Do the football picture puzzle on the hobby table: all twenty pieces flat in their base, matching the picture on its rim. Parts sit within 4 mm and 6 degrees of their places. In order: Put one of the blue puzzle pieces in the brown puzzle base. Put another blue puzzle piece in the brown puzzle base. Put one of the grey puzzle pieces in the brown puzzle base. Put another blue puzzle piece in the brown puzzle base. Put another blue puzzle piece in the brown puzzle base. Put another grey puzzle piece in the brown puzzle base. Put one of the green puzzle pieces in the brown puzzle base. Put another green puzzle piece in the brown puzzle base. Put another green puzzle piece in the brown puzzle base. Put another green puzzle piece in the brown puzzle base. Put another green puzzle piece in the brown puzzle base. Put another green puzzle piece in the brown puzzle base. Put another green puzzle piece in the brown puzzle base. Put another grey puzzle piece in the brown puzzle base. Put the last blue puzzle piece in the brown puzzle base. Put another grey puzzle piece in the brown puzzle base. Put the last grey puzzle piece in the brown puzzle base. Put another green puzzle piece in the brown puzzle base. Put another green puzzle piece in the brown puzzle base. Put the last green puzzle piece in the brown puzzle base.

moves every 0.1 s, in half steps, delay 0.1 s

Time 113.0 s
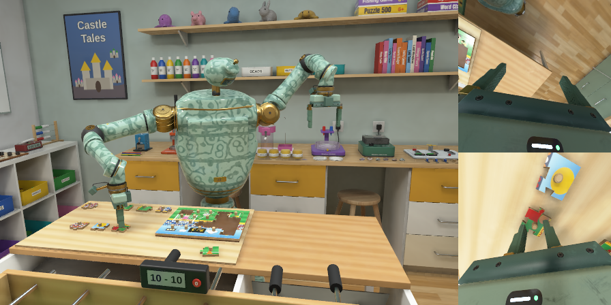C512 R394635553500600500459500591034e355558610 L597553602500600500599500515110e596487673

hold
hold
R500498500500500500466
hold
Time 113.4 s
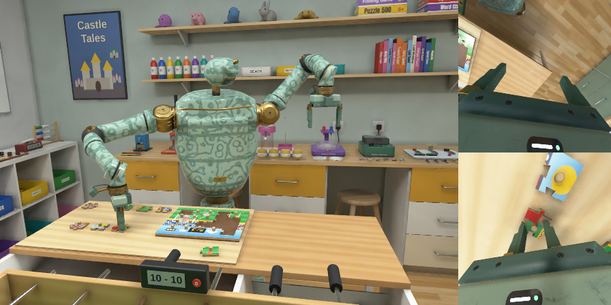C512 R394637553500600500459500591034e355559610 L597553602500600500599500515110e596487673

hold
hold
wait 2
R500486500
R501470502500498500500
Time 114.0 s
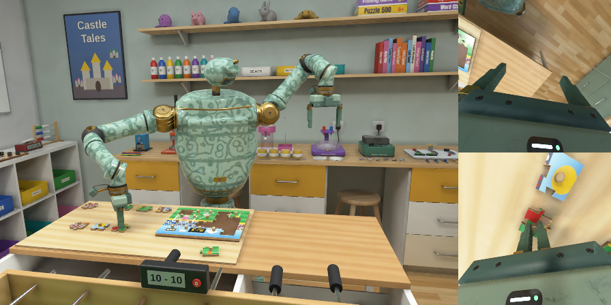C512 R394637553500600500459500591011e355559610 L597553602500600500599500515110e596487673

R509460503500490500500
R522456504500478500500
R539466504500462500500
R552482505500448500500
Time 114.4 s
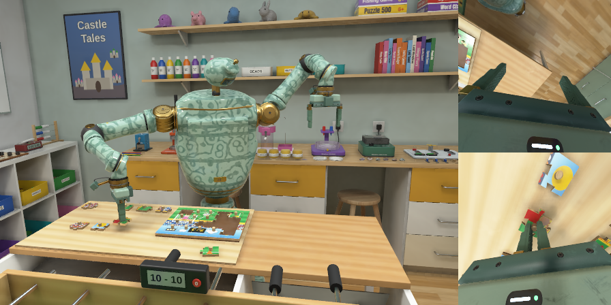C512 R397629553500600499451501587011e355557610 L597553602500600500599500515110e596487673

R561492507500438500500e519502467
R566496508500434500500
R569498508500434500500
R567500509500434500500
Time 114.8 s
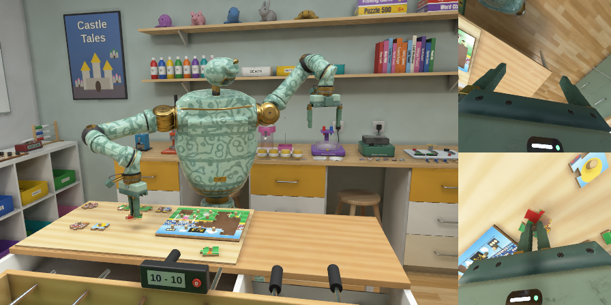C512 R410626555500600500418500557011e358557604 L597553602500600500599500515110e596487673

R567500509500432500500
R568500506500432500500
R569500508500432500500
R569498508499432498500
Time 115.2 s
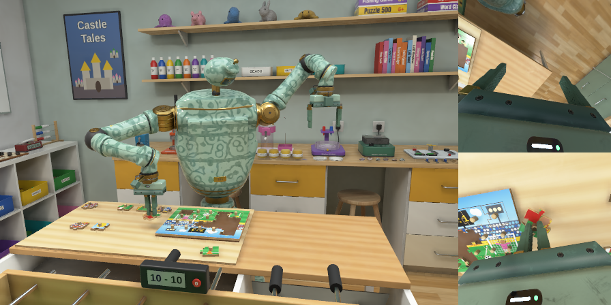C512 R425626556500600500400500508011e365560595 L597553602500600500599500515110e596487673

R567498509499432498500
R566498508500434500500
R569500508500432500500
R569498508499432498500
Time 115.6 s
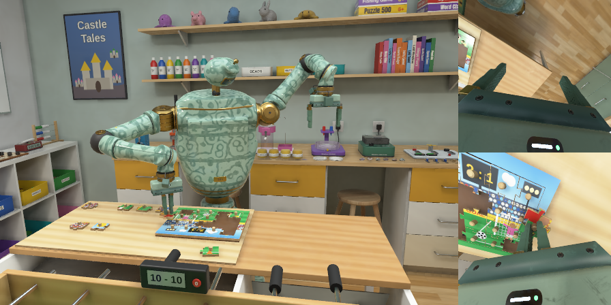C512 R440626558500600500410500457011e375560585 L597553602500600500599500515110e596487673

R568498506499434498500
R568498506500432500500
R567500509500432500500
R567500509499432498500
